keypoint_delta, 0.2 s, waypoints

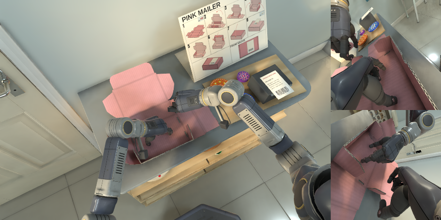R 12 832 448, -26 84 48, -94 -11 -31, 31, tips 15 15 109, 16 76 108, 6 45 70, -10 41 62, -21 39 56. L -73 899 338, 0 100 1, -88 0 -47, 53, tips 15 0 124, 16 -93 125, 6 -44 73, -10 -40 65, -22 -40 59. Base. Camera 915, -5 89 46, 100 6 0

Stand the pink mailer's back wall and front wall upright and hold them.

R494476560507538377506525428t501501498i500502499m500499504r500500504l500500502 L496516499506501501498501497t500496501i498502501m500500499r500500499l500500500 B501500500
